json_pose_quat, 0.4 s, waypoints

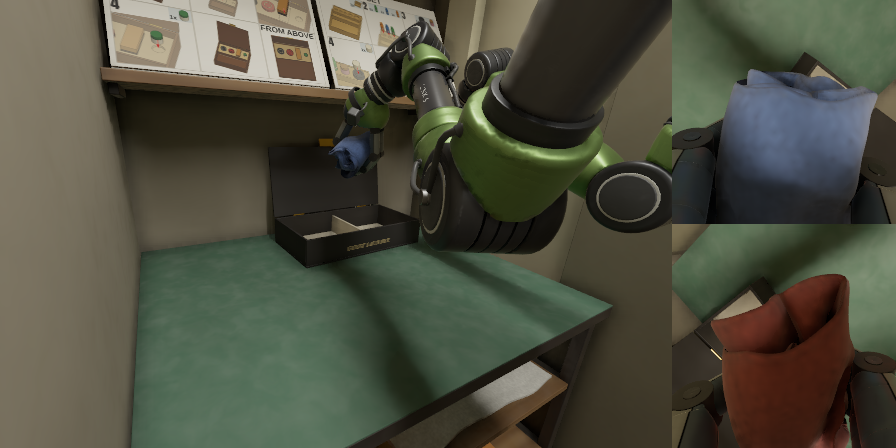R 655 -246 264, 27 2 -96, -86 45 -24, 2, tips 0 -8 141, 12 10 145, -12 12 145. L 640 24 264, 28 2 -96, 80 55 24, 4, tips 0 10 142, 12 -12 145, -12 -12 145. Base. Camera 77 388 355, 82 -48 -31, -49 -87 4
{"right": {"position": [0.655, -0.246, 0.264], "rotation": [0.122, -0.519, 0.843, -0.065], "gripper": 0.002, "thumb": [0.000, -0.008, 0.141], "index": [0.012, 0.010, 0.145], "middle": [-0.012, 0.012, 0.145]}, "left": {"position": [0.640, 0.024, 0.264], "rotation": [0.118, 0.469, 0.872, 0.073], "gripper": 0.004, "thumb": [0.000, 0.010, 0.142], "index": [0.012, -0.012, 0.145], "middle": [-0.012, -0.012, 0.145]}, "base": [0.000, 0.000, 0.000]}

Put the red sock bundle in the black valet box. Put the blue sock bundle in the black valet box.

{"right": {"position": [0.655, -0.247, 0.155], "rotation": [0.122, -0.520, 0.843, -0.066], "gripper": 0.000, "thumb": [0.000, 0.009, 0.132], "index": [0.012, -0.006, 0.137], "middle": [-0.012, -0.005, 0.137]}, "left": {"position": [0.639, 0.024, 0.155], "rotation": [0.118, 0.470, 0.872, 0.074], "gripper": 0.000, "thumb": [0.000, -0.008, 0.133], "index": [0.012, 0.005, 0.137], "middle": [-0.012, 0.006, 0.137]}}
